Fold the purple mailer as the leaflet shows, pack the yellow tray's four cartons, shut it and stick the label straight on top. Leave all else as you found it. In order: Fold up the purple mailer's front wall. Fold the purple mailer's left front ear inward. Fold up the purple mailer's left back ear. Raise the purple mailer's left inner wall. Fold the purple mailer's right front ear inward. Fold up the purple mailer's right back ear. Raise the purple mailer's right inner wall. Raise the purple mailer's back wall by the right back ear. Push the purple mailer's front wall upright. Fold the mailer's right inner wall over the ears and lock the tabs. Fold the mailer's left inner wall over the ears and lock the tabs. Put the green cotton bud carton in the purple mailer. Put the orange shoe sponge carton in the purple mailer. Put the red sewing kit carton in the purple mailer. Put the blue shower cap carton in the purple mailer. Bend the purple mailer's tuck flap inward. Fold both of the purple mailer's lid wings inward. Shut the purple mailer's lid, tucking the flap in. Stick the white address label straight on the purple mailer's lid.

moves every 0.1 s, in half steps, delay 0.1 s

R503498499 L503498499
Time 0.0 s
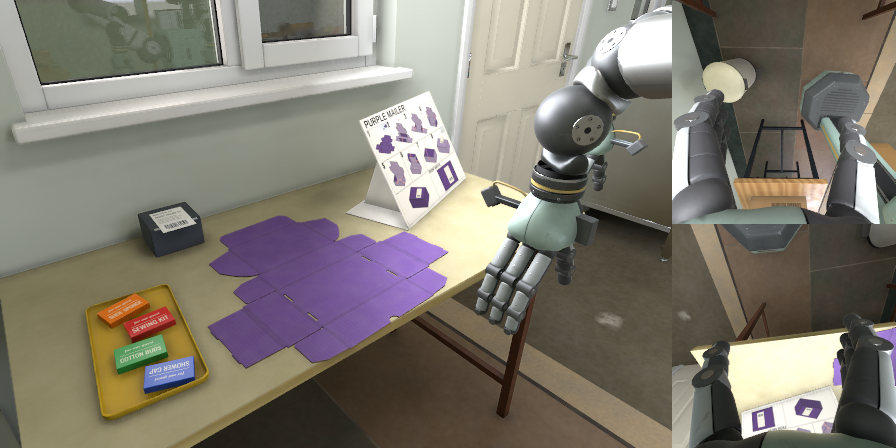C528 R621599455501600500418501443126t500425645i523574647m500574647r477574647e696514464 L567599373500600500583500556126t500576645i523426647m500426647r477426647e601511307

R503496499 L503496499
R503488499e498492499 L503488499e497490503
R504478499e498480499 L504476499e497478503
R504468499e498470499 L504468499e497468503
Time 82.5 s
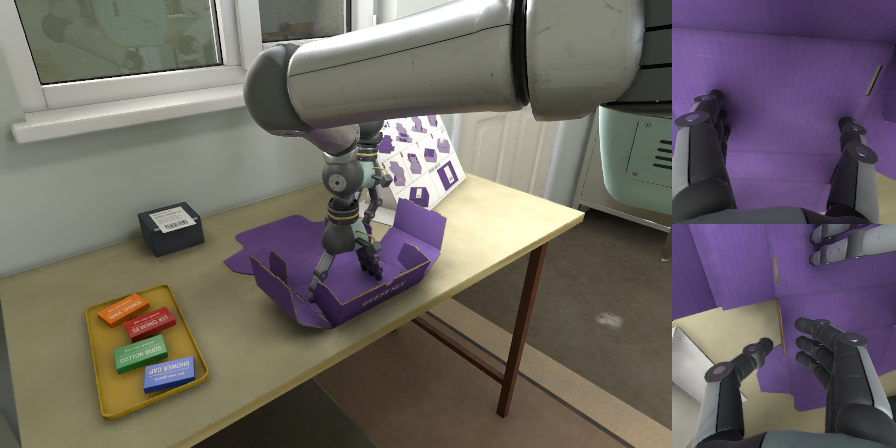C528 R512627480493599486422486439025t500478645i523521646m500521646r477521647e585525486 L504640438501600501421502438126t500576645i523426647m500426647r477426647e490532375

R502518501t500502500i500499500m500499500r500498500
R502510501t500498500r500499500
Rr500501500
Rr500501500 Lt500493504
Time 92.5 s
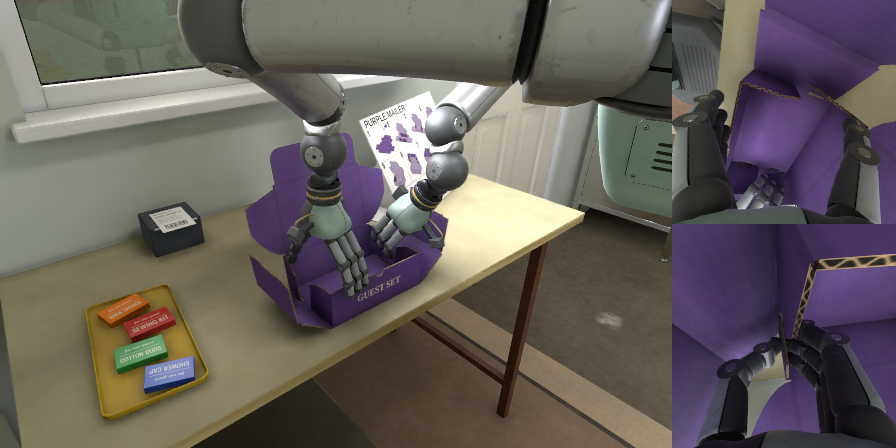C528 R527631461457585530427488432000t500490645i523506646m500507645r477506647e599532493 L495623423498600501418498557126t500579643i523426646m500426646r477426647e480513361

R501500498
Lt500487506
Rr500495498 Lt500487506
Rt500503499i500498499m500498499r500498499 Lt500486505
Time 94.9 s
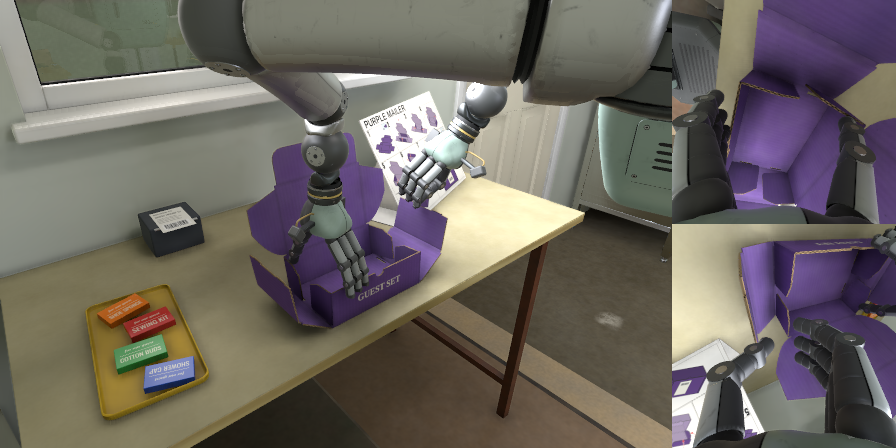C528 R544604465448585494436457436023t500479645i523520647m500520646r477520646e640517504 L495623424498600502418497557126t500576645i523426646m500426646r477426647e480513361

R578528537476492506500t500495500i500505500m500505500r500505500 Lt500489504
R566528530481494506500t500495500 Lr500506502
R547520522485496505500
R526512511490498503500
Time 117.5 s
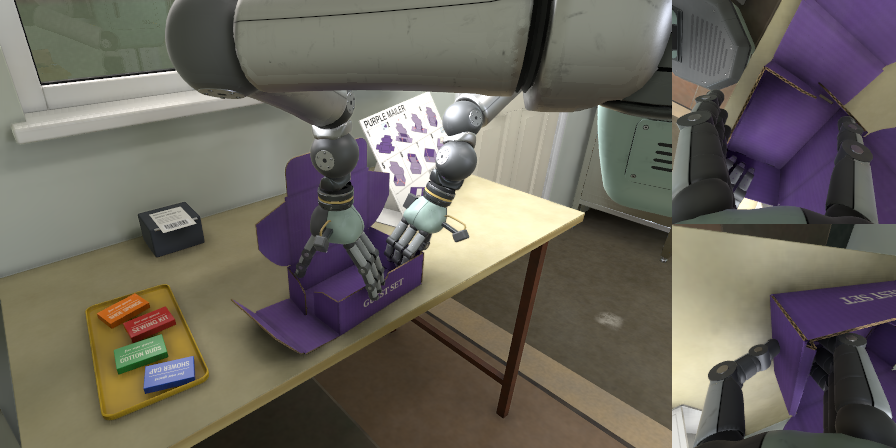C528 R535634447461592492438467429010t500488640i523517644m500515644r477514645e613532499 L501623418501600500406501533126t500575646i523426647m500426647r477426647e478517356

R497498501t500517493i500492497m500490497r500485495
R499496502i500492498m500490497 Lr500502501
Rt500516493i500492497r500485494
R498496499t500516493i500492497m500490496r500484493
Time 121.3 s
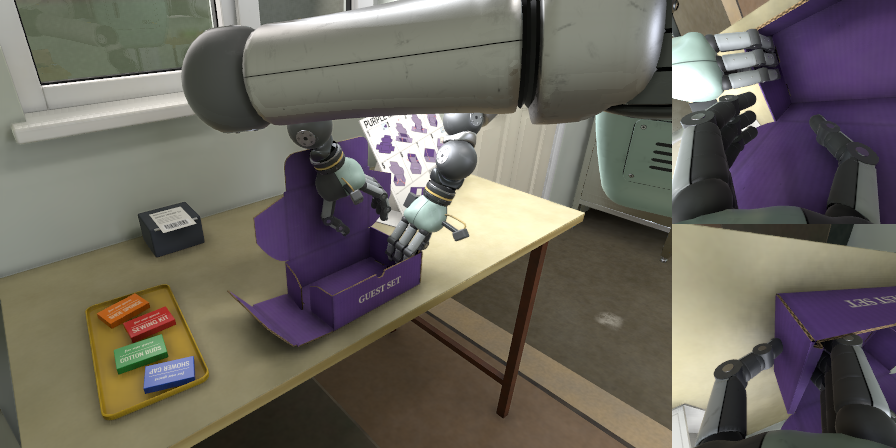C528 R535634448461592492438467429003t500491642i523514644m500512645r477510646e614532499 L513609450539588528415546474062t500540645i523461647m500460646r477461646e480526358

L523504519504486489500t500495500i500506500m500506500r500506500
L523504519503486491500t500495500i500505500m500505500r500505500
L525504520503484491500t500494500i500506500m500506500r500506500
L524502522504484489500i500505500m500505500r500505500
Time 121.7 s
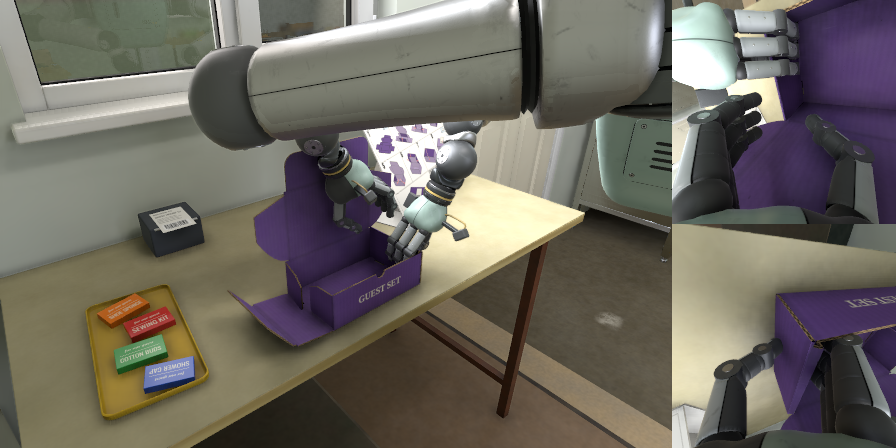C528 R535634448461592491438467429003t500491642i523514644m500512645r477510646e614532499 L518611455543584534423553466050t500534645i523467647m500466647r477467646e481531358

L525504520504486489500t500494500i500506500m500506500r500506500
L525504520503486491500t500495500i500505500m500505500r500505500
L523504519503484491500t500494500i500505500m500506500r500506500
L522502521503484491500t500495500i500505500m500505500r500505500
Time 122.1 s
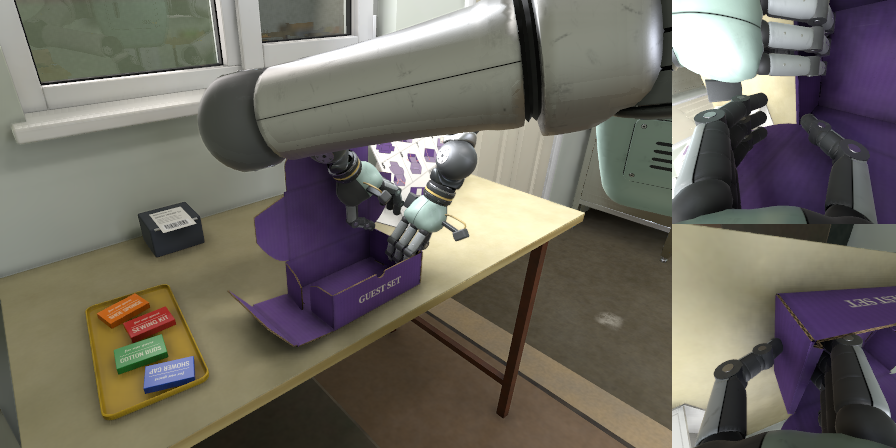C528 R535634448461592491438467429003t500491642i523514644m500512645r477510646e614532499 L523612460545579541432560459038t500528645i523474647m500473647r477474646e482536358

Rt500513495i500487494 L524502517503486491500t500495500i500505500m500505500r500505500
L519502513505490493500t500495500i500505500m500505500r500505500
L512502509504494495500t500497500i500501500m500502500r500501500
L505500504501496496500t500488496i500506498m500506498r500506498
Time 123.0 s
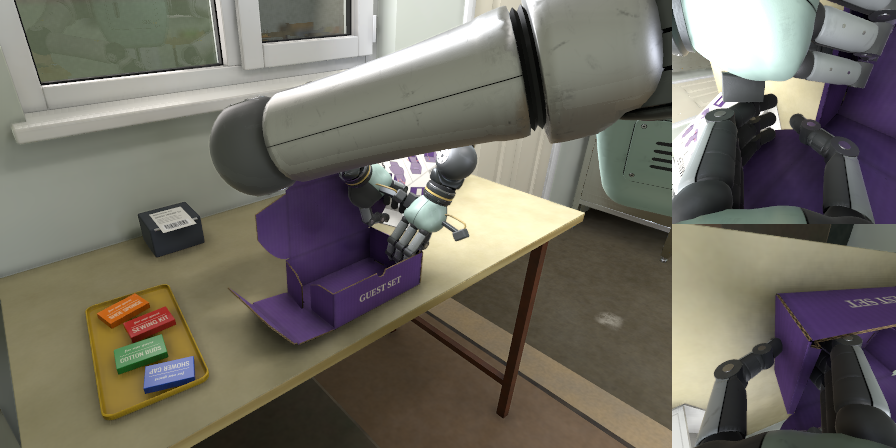C528 R535634448461592492438467429004t500491642i523514644m500512645r477510645e614532499 L528613466546574549442567453015t500516644i523484646m500483646r477483646e484542358

Rt500510496i500489494r500485493 L501512498499502502500
R501500498m500491496r500486493 L500520500500506500500t500501500
R501502498i500489495 L500526500500506500500
R503502499t500510497 L500528500500504500500
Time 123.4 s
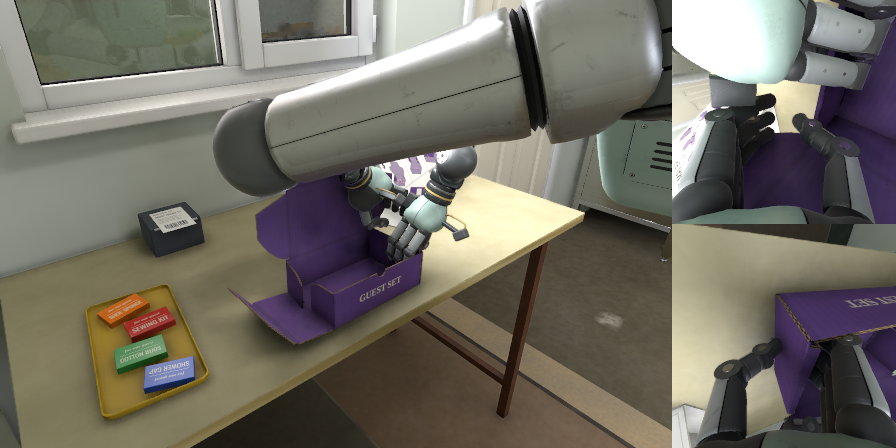C528 R535634448461592492438467429004t500490642i523514644m500512645r477510646e614532499 L528616466546574548441567454020t500519645i523482647m500482647r477482646e484543359

R503502499 L501524498
R501504498t500509497 L499522496
R501504498i500490495m500492496 L498526495t500505502
R499506497r500487494 L498530495t500509503
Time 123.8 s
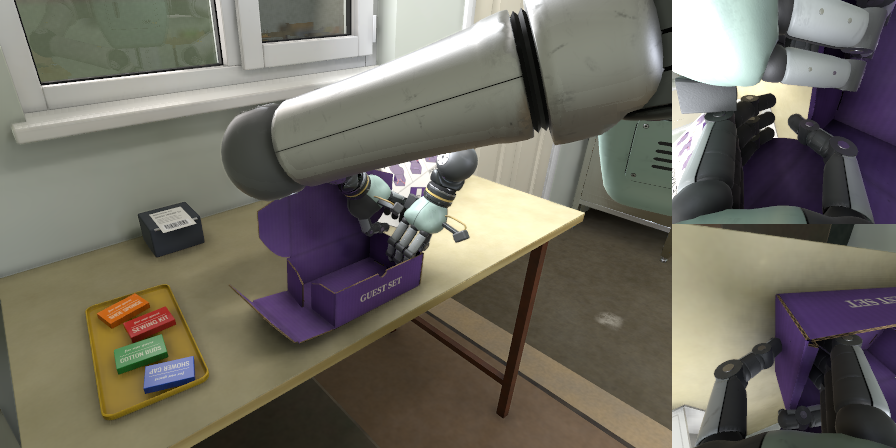C528 R535634448461592492438467429004t500490643i523514644m500512645r477510645e614532499 L528620466547574548440567455014t500513643i523482647m500482647r477482646e486544360

R499508497 L498534495t500513504
R497510497 L498536495t500518506
R498512495 L498540495t500523508
L496540492t500527509
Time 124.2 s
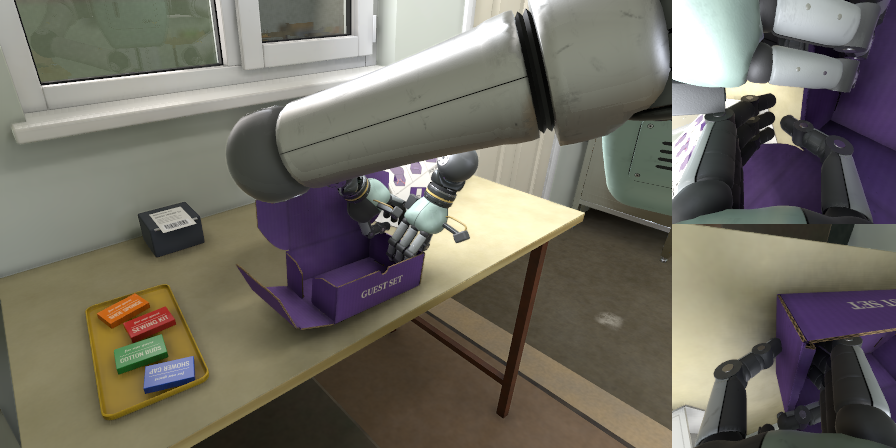C528 R536635448460592492438467429004t500490643i523514644m500512645r477509645e614533499 L527621466547574548440566456005t500505638i523482647m500482647r477482646e486545361

R496510494 L495540492t500532510
Lt500536511
Lt500540511
Lt500544511
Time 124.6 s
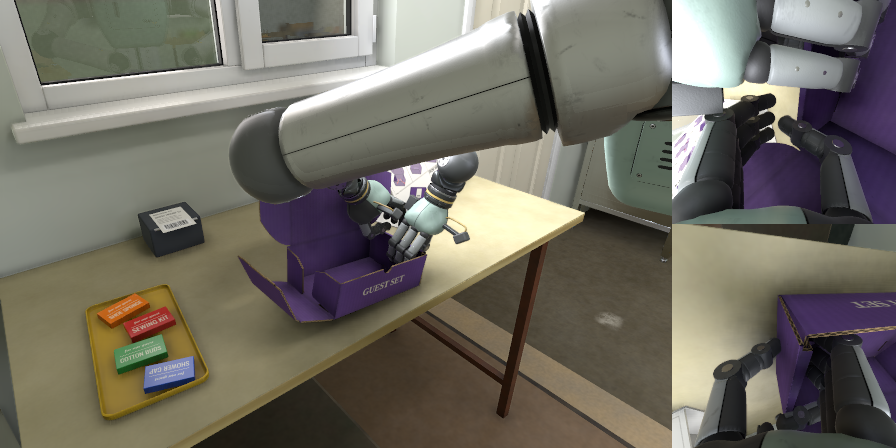C528 R536635448460591492438467429004t500489643i523513644m500511644r477509645e614533499 L527622466547574548440566456003t500503638i523482647m500482647r477482646e486546361

Lt500548510
Lt500550509
L495538492t500549508
L493536491t500548508
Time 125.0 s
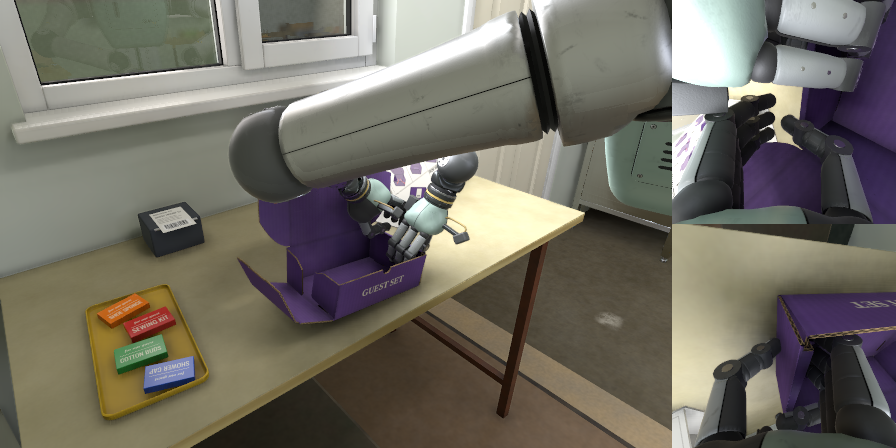C528 R535635448460591492438467429004t500489643i523513644m500511644r477509645e614533499 L528621466547574548440566456007t500507640i523482647m500482647r477482646e486545361

L495530492e501506498
R499508497 L495522492499500497500t500545506
L496506492
L493486491t500541503r500499500
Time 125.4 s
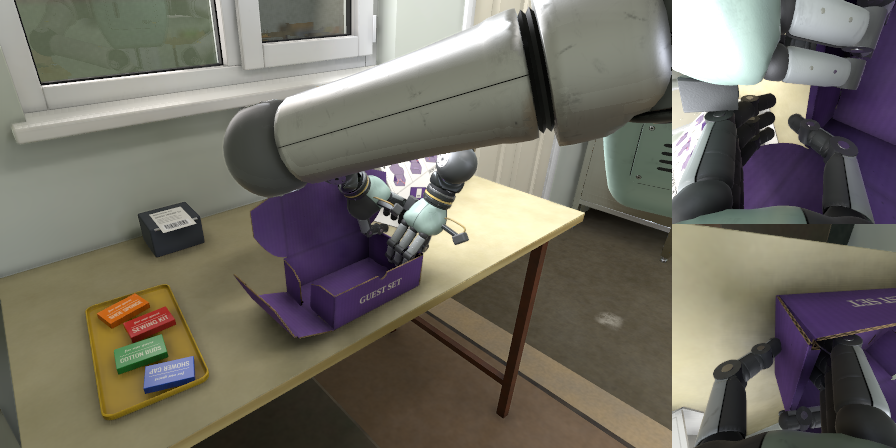C528 R535635448460591492438467429004t500490643i523514644m500512645r477510645e614533499 L527619466546575548439566456017t500516644i523482647m500482647r477482646e485543361

L483468477
Rr500483492 L468454459500500500500i500498500m500499500r500498500
Rt500508497r500479490 L451454435t500515499r500499500
Ri500496498m500491497 L441462421501502503500t500509498i500499500
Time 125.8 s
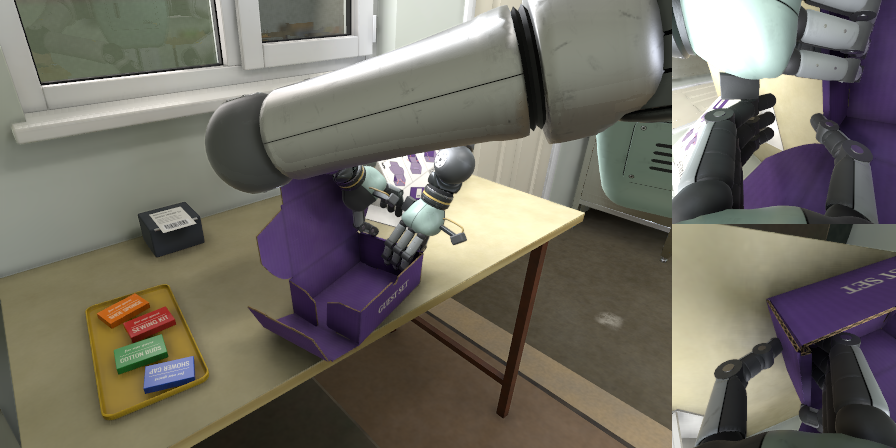C528 R534635448460591491439466429005t500490643i523510642m500513645r477515647e613533499 L524612462547575547440566455046t500545648i523482647m500481647r477481647e482540355

L437468417501502504500t500492498i500505498m500505498r500505498e474468420
L436470419t500500498i500498500m500498500r500498500e478464420
Rt500510496i500494497m500493497r500483492 L434474423501500503500t500496498m500497500
L433480427501502504500t500495499
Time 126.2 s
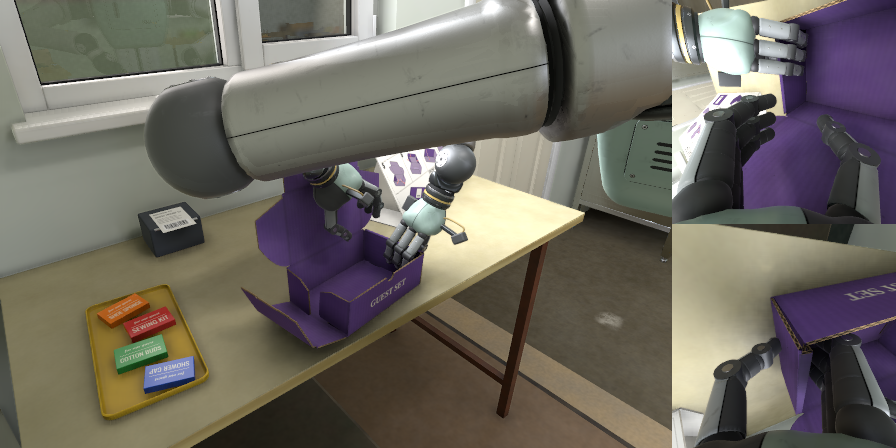C528 R534635448460591492438467429004t500489643i523511642m500512645r477512646e614533499 L510605445545576547438565456048t500549646i523483646m500483646r477483646e476533337

L428482429t500491499m500497500
L425482432499500502500t500489500i500498500m500498500r500498500
L423484431501500504500t500488500
L425488432501502504500t500488500i500498500m500498500r500498500
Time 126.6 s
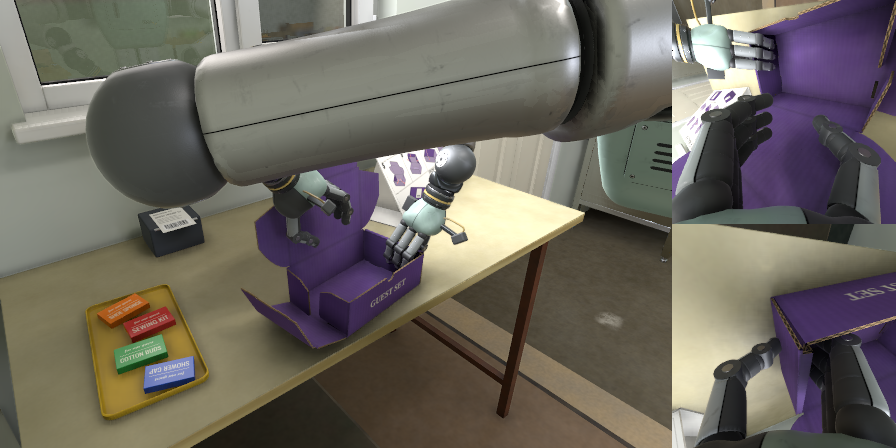C528 R534635448460591492438467429004t500489643i523511642m500512645r477512646e614533499 L494601429543577548436563457046t500542645i523479647m500478647r477479646e475528322

L428500433499502504500t500488500
L430516434t500498500m500499500e505486468
Ri500495498r500482491 L436534436501500504500t500490498i500505499m500505499r500505499e503496474
L439548439t500498500i500498500m500498500r500498500e504506482
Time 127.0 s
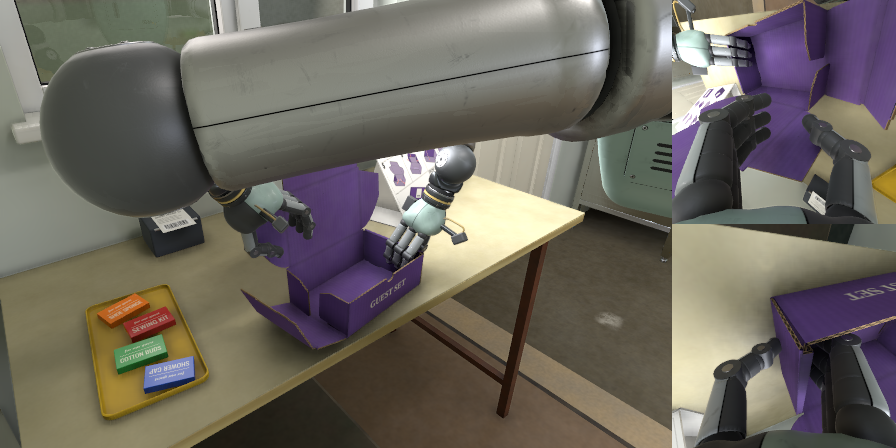C528 R534635448460591492438467429004t500489643i523511642m500512645r477512646e614533499 L478601413541578547434561457036t500531645i523477647m500477647r477477646e476524312

L437556439501502504500t500499500i500498500m500498500r500498500e503508492
L439554439t500500501i500496500m500496500r500496500
L441552440501500504500
L444550443
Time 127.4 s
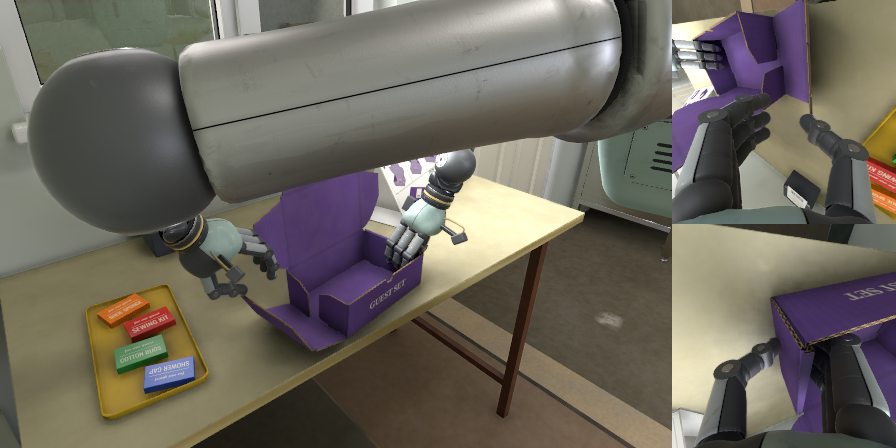C528 R534635448461592492438467429004t500489643i523511643m500512645r477512646e614533499 L463613399540579547431560458035t500528645i523476646m500476646r477476646e477526308

L456540456499500504500
L472524473
L488510487
hold
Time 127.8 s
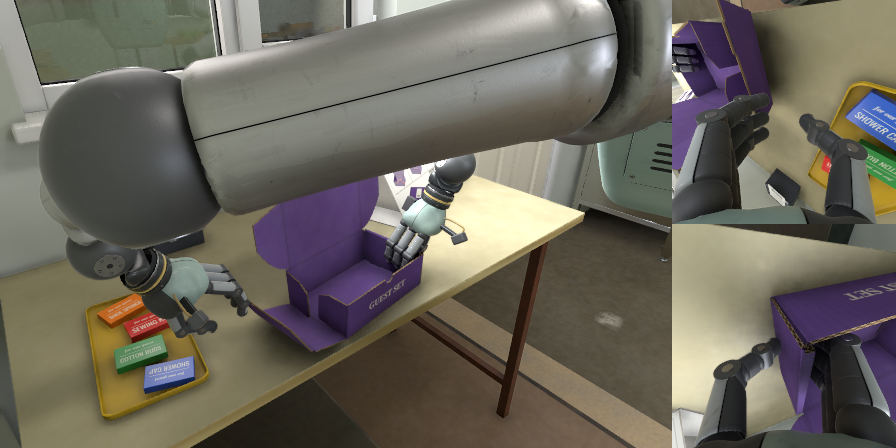C528 R534635448461592492438467429004t500489643i523511643m500512645r477512646e614533499 L453622389538580547430558458035t500528645i523475646m500475646r477475646e477528309

L504498501
hold
hold
L502498501
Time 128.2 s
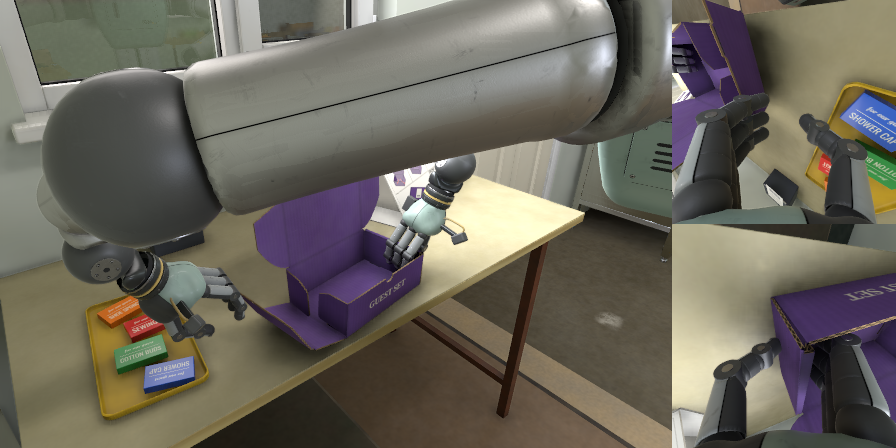C528 R534635448461592492438467429004t500489643i523511643m500512645r477512646e614533499 L453622389538580547430558458035t500527645i523475646m500475646r477475646e477528309

hold
L503498503
Rr500481490
hold
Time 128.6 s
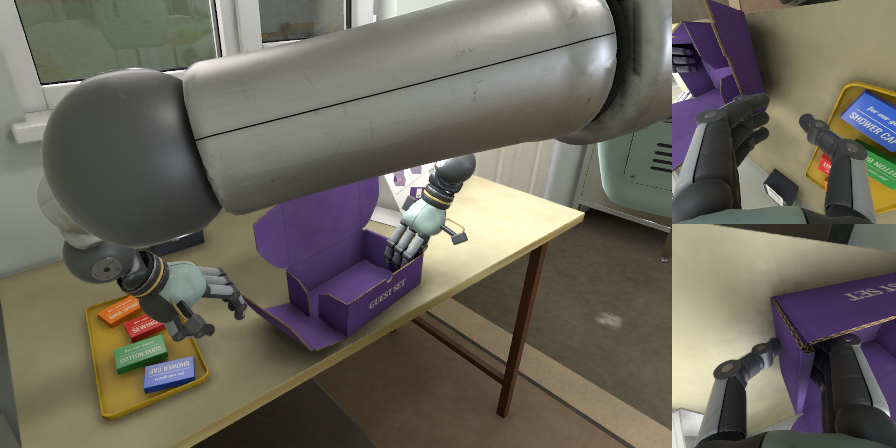C528 R534635448461592492438467429004t500489643i523511643m500512645r477512646e614533499 L453622389538580547430558458035t500527645i523475646m500475646r477475646e477528309

hold
L518506492503496499500
L536516483503490497500
L559528473504486495500
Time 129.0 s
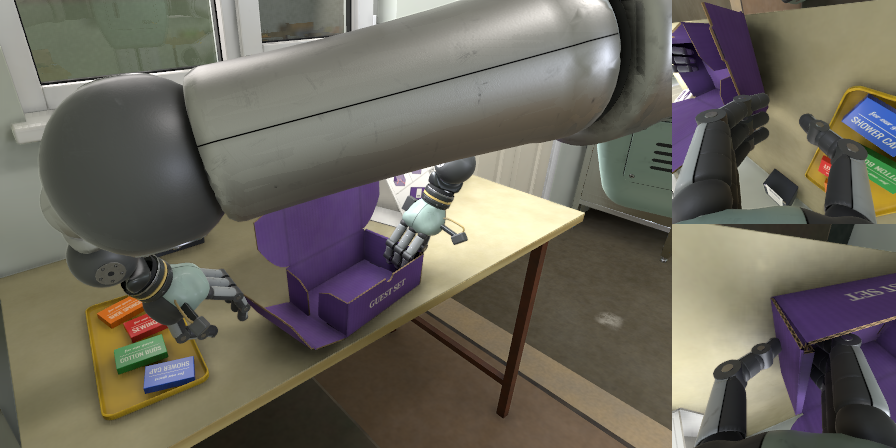C528 R534635448461592492438467429004t500489643i523511643m500512644r477512646e614533499 L455623388537579549431559457035t500527645i523475646m500475646r477475646e477529308

L572532471507482494500
L571520481506484496500
L558500500503490497500i500499500r500499500
L543486516
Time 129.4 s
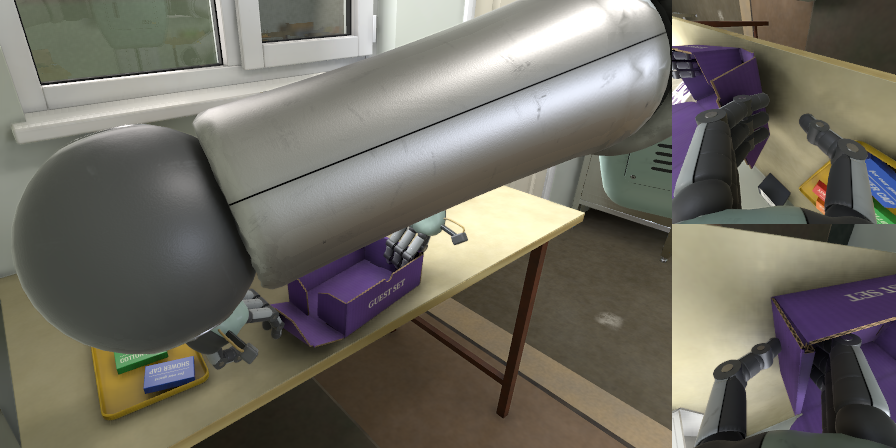C528 R535635448461592492438467429004t500489643i523511643m500512644r477511645e614533499 L469628384534576555439562452035t500527645i523475646m500475646r477475646e483532293

L533476527m500499500
L528470529
L528468527t500501499i500499500r500499500
L530472528m500499500
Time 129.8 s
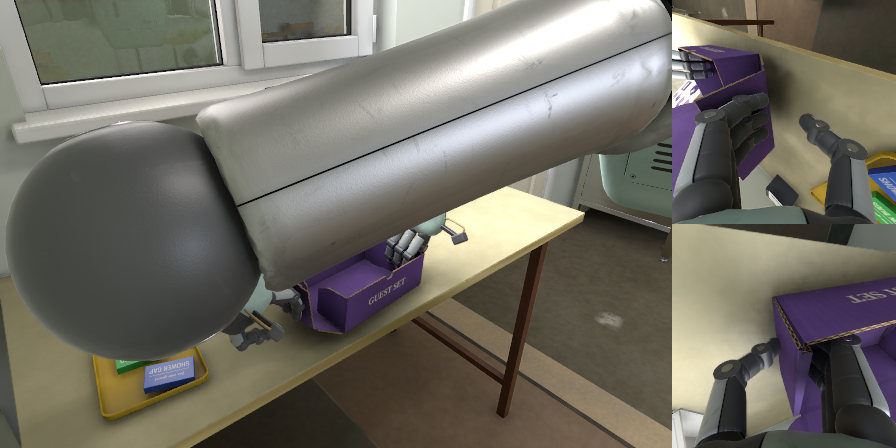C528 R535635448461592492438467429004t500489643i523511643m500511644r477511645e614533499 L476623390534576556440563451036t500527645i523474646m500474646r477474646e484531291

L531476531t500502500i500498500m500498500r500498500e495492509
L533478533
L533482533499498502500t500502500i500496500m500498500r500498500
L536486536499498504500t500503500i500495501m500498500r500497500
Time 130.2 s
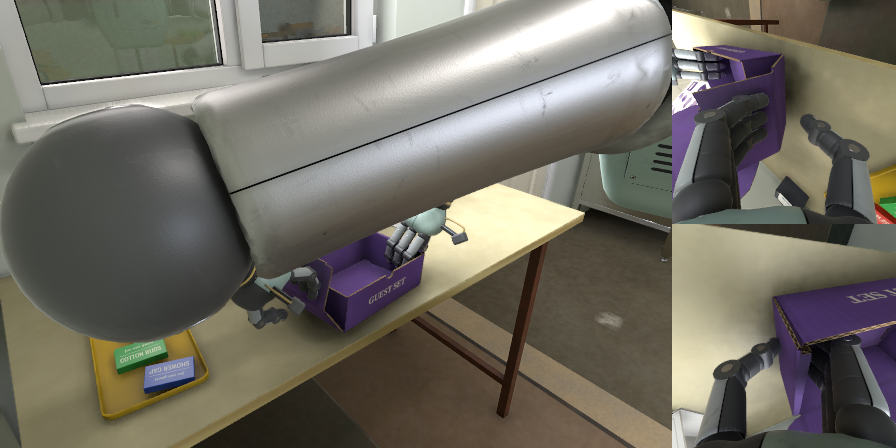C528 R535635448461592492438467429004t500489643i523511643m500511644r477511645e614533499 L482618396534576556440563451039t500529645i523474646m500472646r477473646e483529292

L538490537496500505500t500502500i500495501r500498500
L536496536493498508500t500503500i500492501m500497500r500497500
L536500536491498507500t500502500m500498500
L534506536490498509500t500503500i500492500m500497500r500497500
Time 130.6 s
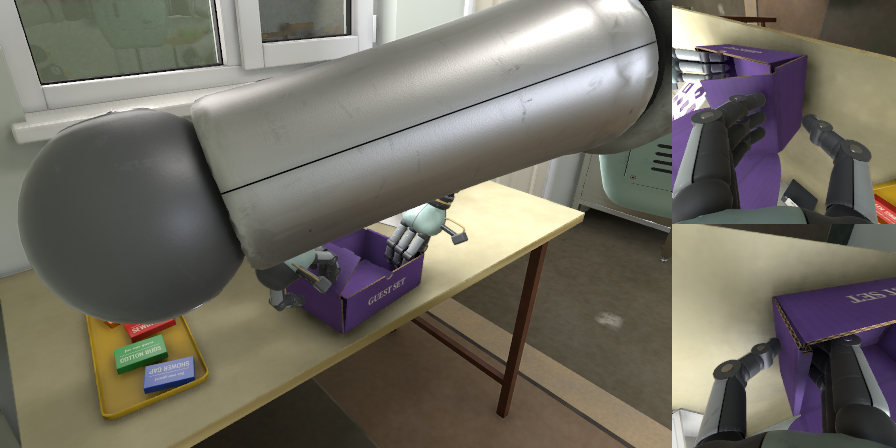C528 R535635448461592492438467429004t500489643i523511643m500511644r477511645e614533499 L490617404529579553438558448044t500531645i523469646m500470646r477470646e481531296

L534512534490498511500
L531520526489496513500t500502500m500498500
L527526518486496516500m500499500
L524528509487496519500i500500501
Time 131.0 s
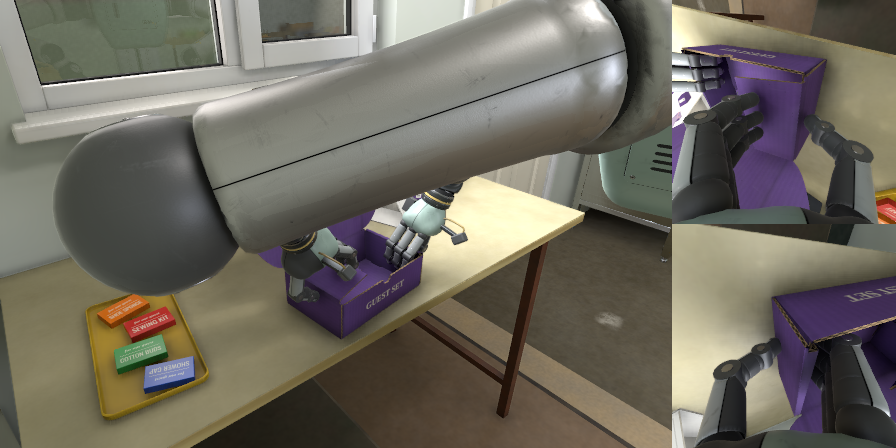C528 R534635448461592492438467429004t500489643i523512643m500512644r477511645e614533499 L496620411522586547435548442048t500533645i523463646m500468646r477468646e479534305

L522526499488496521500m500502500r500501500
L519526494492496516500i500504500m500503500r500503500
L513524494496498511500t500494499i500503499r500502500e499506519
L508524495t500493499
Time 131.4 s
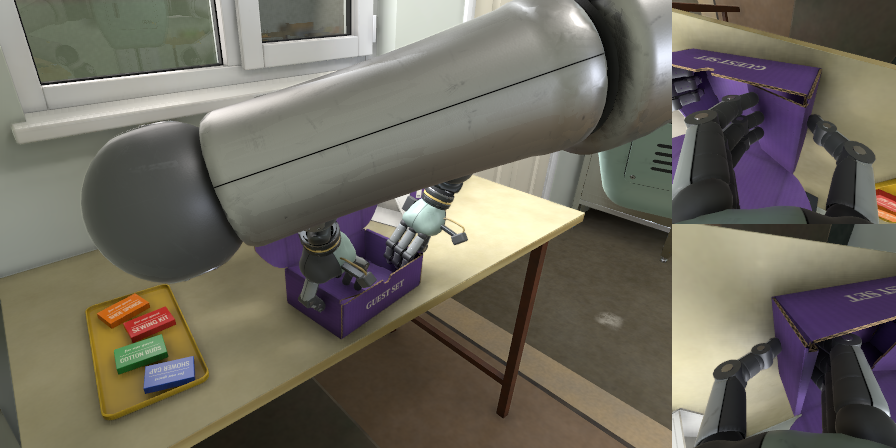C528 R535635448461592492438467429004t500489643i523512643m500512644r477511645e614533499 L499626411509591540431535436049t500536645i523464647m500469646r477469646e478536312

L501522496499500502500t500493499r500501500
L499522496
L499516496t500495500i500502501m500503500r500502500
L498514495i500503500r500502500
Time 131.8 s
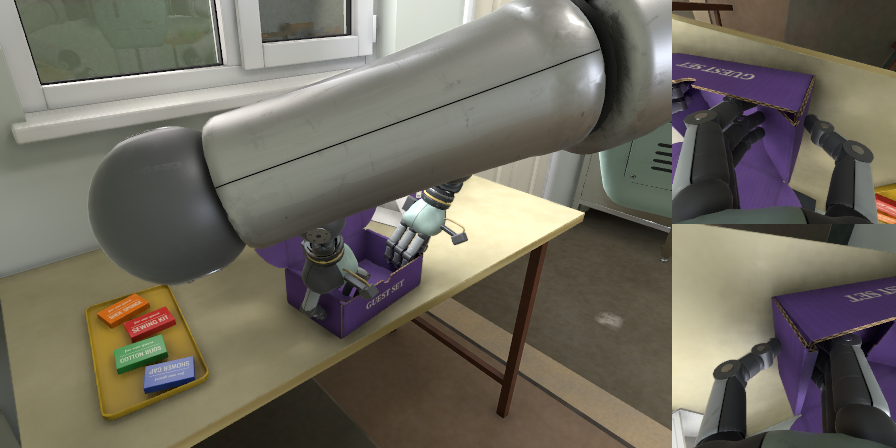C528 R535635448461592492438467429004t500489643i523512643m500512644r477511645e614533499 L499630410507592539430533436044t500532644i523465646m500470646r477470646e478537313

L498514495t500496500i500503500m500504499r500502500
L497512497t500496500i500503500r500503500
L499508497i500503500m500504500
Lt500496500i500504500m500504500r500503500
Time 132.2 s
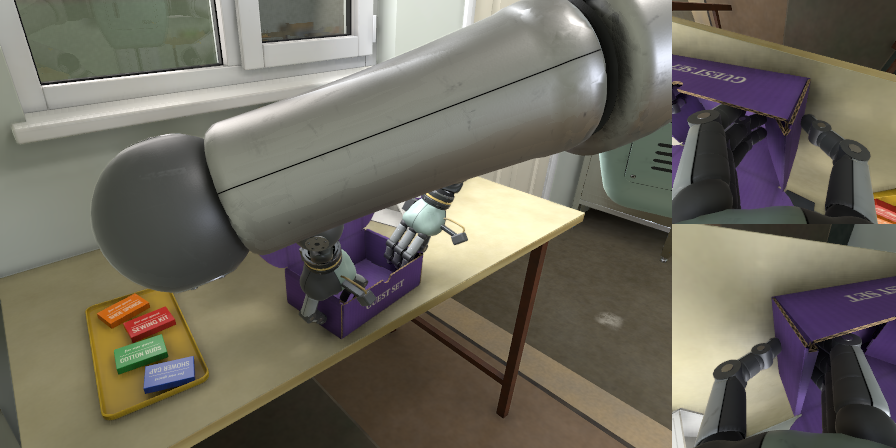C528 R535635448461592492438467429004t500489643i523512643m500512644r477511645e614533499 L498633409507592540430533436038t500528644i523468646m500473646r477473646e478538313

Lt500495499i500504500m500505500r500503500
Lt500494499i500504500m500505500r500503500
Lt500492498i500504499m500506499r500504499
Lt500491498i500504499m500506499r500504499
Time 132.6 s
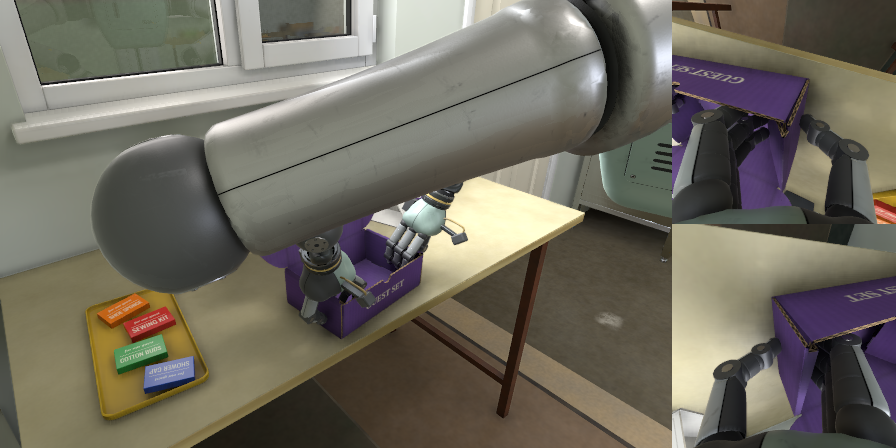C528 R535635448461592492438467429004t500489643i523512643m500512644r477511645e614533499 L498633409507592540431533436034t500527644i523471646m500475646r477476646e479539313

Lt500491498i500504499m500506498r500504499
Lt500490498i500504500m500507499r500503500
Lt500490498i500504500r500503500
Ri500495499r500481490 L504498501t500489497i500504500m500507499r500504500
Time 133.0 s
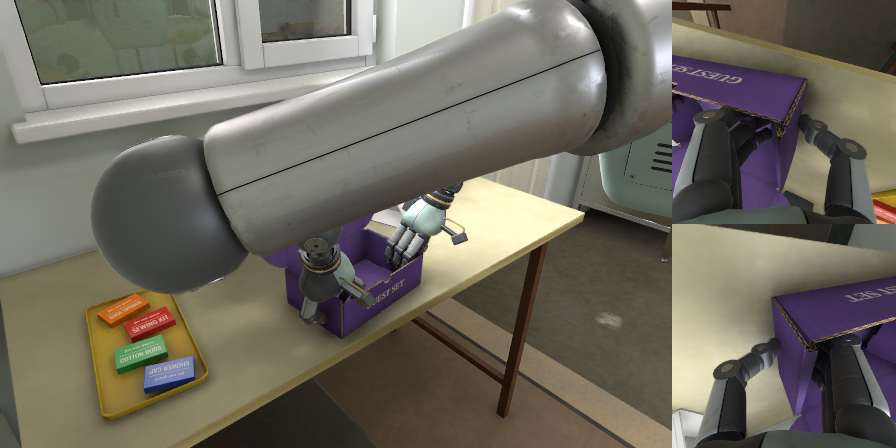C528 R535635448461592492438467429004t500489643i523512643m500512644r477511645e614533499 L498633409507592539431533436028t500524644i523475646m500479646r477480645e479539313

Lt500488496i500504499m500507498r500504499
Lt500487496i500504499m500508498r500505499
R502498501500500500500 Lt500486496
Lt500486496i500504500m500508498r500505499
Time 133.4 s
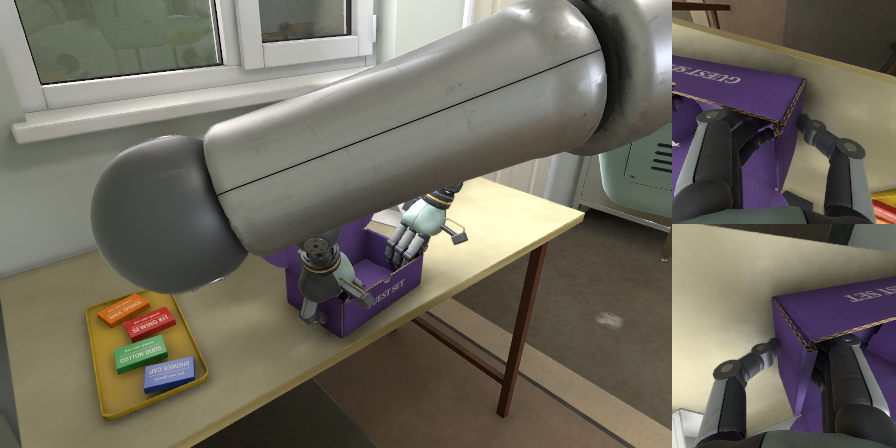C528 R535635448461592492438467429005t500489643i523512643m500512644r477511645e614533499 L498633408507592539431533436024t500522644i523477645m500480646r477482645e479538312

Lt500485495i500505499m500510497r500506498
Lt500485495i500506499m500511497r500507498
R503498499500500500500 Lt500484495i500506499r500508498
Lt500483494m500511496r500508497
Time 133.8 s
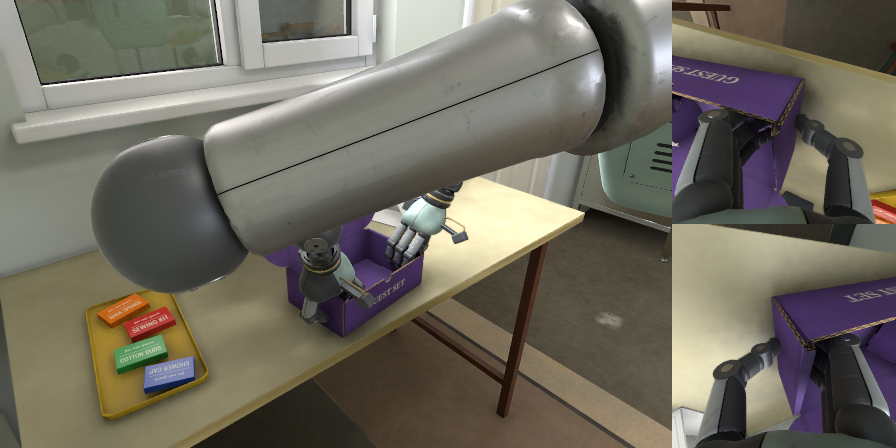C528 R535635448462592492438468428005t500489643i523512644m500512644r477511645e614533499 L498633409507592539431533436021t500520644i523479646m500481646r477483646e479539313

Lt500483494i500507499m500512496r500509497
hold
Rt500510497i500496498m500495499r500484492 Lt500482493i500507498m500513495r500510496
R499502497t500504499i500498499m500498499r500493497 L501498503
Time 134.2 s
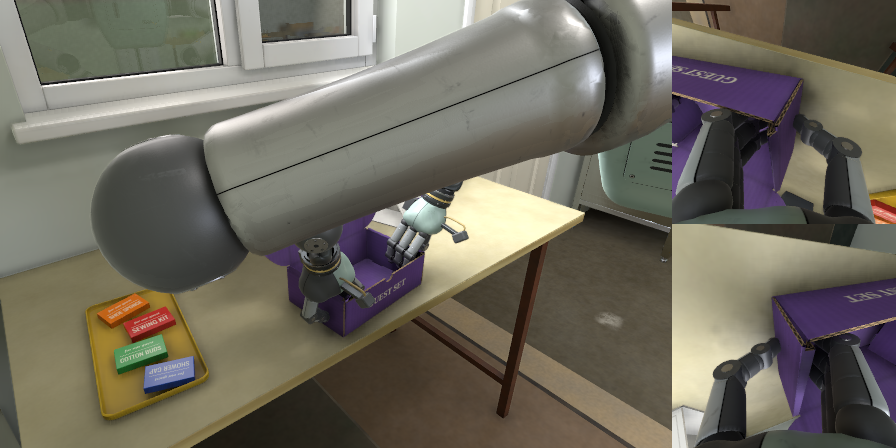C528 R535635448462592492438468428005t500489643i523512644m500511644r477511645e613532499 L498634409507592539430532436018t500518643i523481646m500483646r477484645e479539313

R499506496499502504500t500500499i500501500m500501500r500501500 L496498505503504499500t500482492r500510496
R499506496t500499500 L493498506503506499500
Rt500501500r500499500 L492498505502506501500t500480492i500508498m500514495r500512496
R499500497t500501500r500499500 L494498504
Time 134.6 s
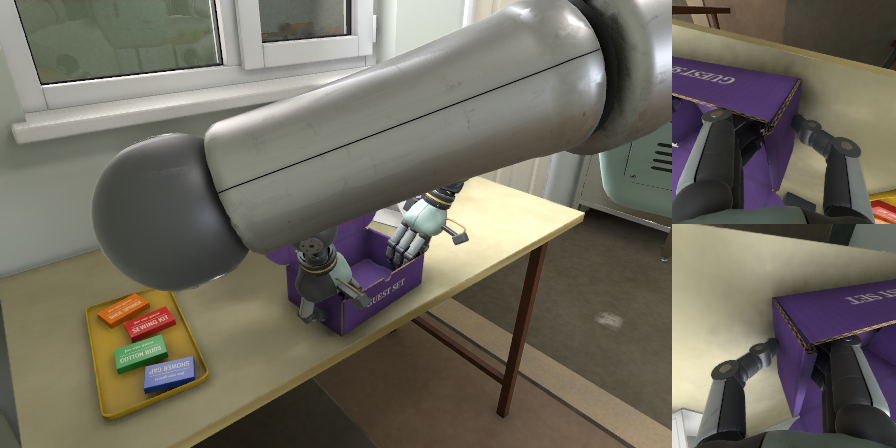C528 R535636448461592492438467429008t500487643i523513644m500512645r477512645e614533499 L496634409508592539429533438015t500516642i523482645m500484646r477484645e478538313

Rt500499500i500501500m500501500r500501500 L497500501t500480491i500509497m500515494r500513495
Rt500496500i500504500m500505500r500505500 L500500500t500480491i500509497m500515494r500514494
R501496498t500490501i500509502m500509501r500511500 L500500500
R501484498t500488501i500509502r500509501 L500500500t500481491i500508497m500515494r500515494
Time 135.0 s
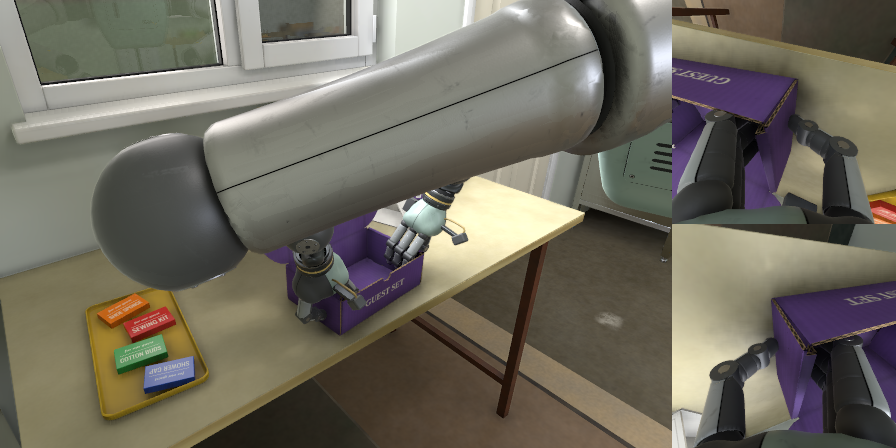C528 R535636448461592492438467429013t500484643i523515644m500515645r477514645e614533499 L495634409508592539428532439007t500512642i523486645m500487645r477487645e478538313

R503466499t500489501i500507502m500506501 L499502497
R501440498t500495501i500503501m500503501r500503501 Lt500483492i500508498m500515494r500515494
R496418499497500501500t500500501i500501501m500501501r500501501 L499500497
R477416494495500502500t500503499r500499500e492454505 L499500497
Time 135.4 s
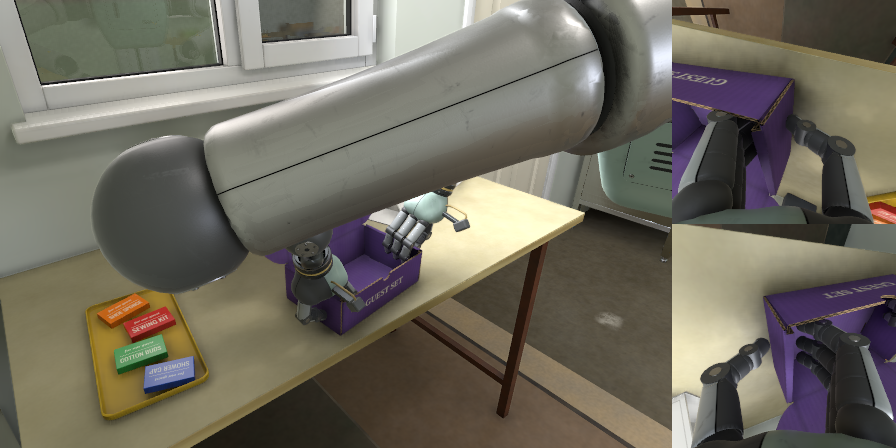C528 R534626448460591491438467429030t500474645i523523646m500522646r477522646e615530500 L495635409508592539428533439003t500510641i523487645m500489645r477489644e479539313

R455428490492500504500t500501500r500499500e477462500 L499500497
R430442483488498504500e462476493 L499500497
R414456479485496505500t500505499i500497499m500498499r500497499e454486487 L499502497
R409464475485496507500t500506498m500497499 L499502497t500482491i500508497m500515493r500514494
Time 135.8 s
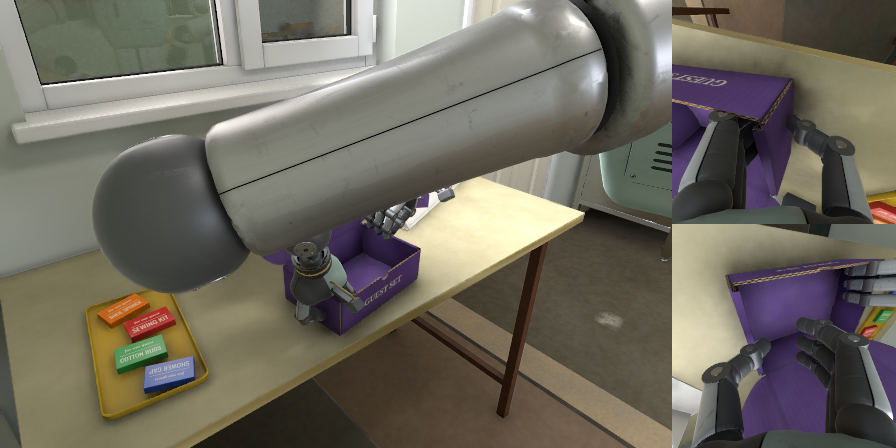C528 R523611445458589484440460431029t500475645i523523647m500522646r477521647e611522500 L495635408508592539428533439003t500510642i523487645m500489645r477489644e479539312

R411470470484496509500t500501500i500498500m500498500r500498500 L499502496
R417484459484496509500t500500501i500500501m500500501r500500501 L499502496
R421498448485498507500t500506499i500497500m500497500r500497500
R423508438485498507500t500500501i500499500m500499500r500499500e439530463 L499502496
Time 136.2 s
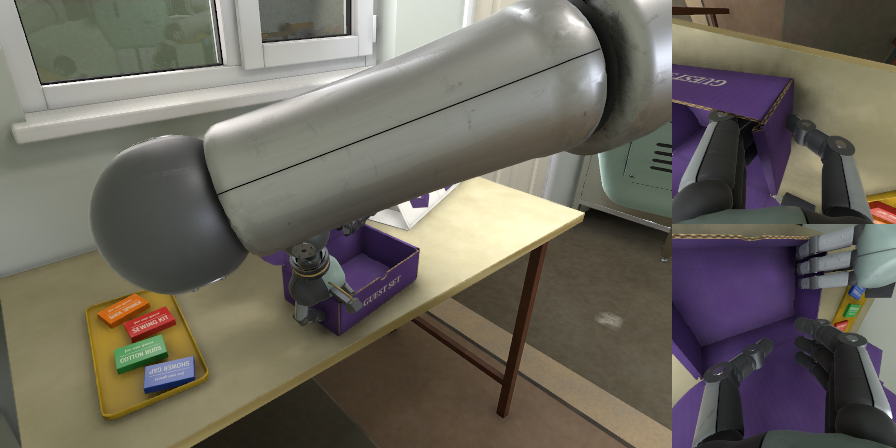C528 R503607436454584472444448435024t500478644i523521647m500520646r477520647e600523495 L494635408509592539428533438003t500510642i523487645m500489645r477489644e479538312

R424512434484496509500t500502500i500498500m500498500r500498500e442532460
R428516435484496509500t500507498i500495499m500495499r500495499e446534457
R430514436484498509500t500500501i500499500m500499500r500500501e449536454 L503502499
R446512450487498506500t500499501r500501500
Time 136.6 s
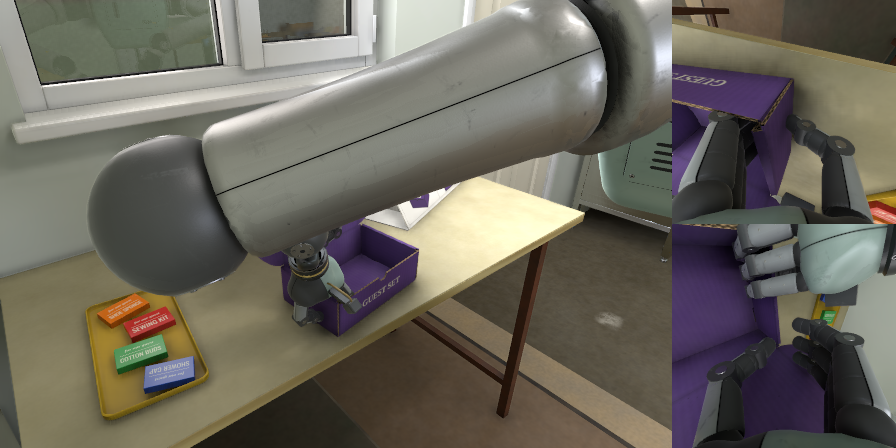C528 R486610421451578461449438441016t500483644i523517646m500517646r477516646e587529486 L494635408509592539428533438003t500510642i523487645m500489645r477489645e479538312

R464508465492498504500 Lt500483492m500516492r500515493
R481502482496500505500
hold
hold
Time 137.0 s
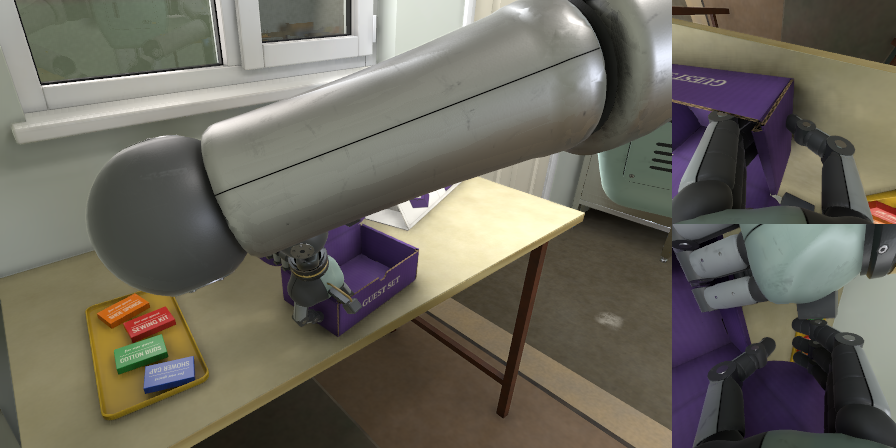C528 R478611414449574456451433444019t500481645i523518646m500517646r477518646e580534480 L494635408509592539428533438003t500510642i523487645m500489645r477489644e479538312

R504496501500500500500
hold
Lt500484493m500516493
R500504500 Lt500485494i500507497m500515493
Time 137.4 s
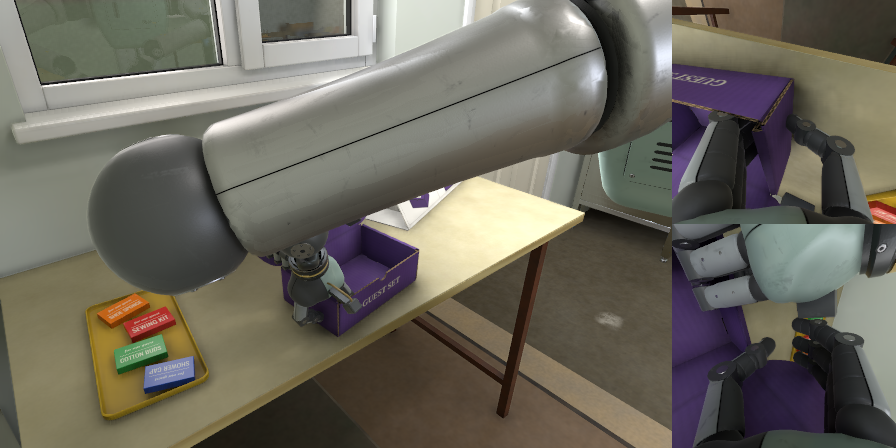C528 R479611415449574456451433444019t500481645i523518646m500517646r477518646e580534480 L494635408509592539428533438003t500510642i523487645m500489645r477489644e479538312

R499510502 Lt500486494r500514494
R497520503500498500500 Lt500487494m500514493
R496526505 Lt500487495i500506498m500514494
R497526503500498500500 Lt500488495
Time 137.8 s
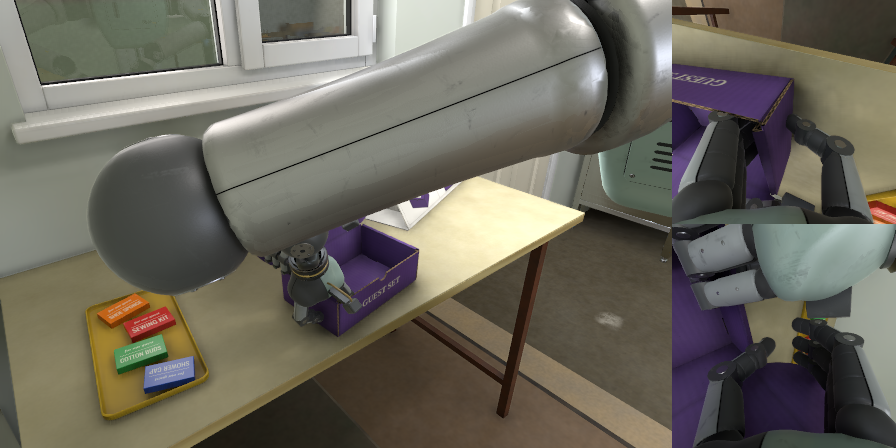C528 R478614415449574456452433443019t500481645i523518646m500517646r477518646e580536479 L494635408509592539428533438003t500510642i523487645m500489645r477489645e479538312

R500524500
R504520501 L503504499r500513494
R505520504 L504504499t500488495i500505498
R507524505
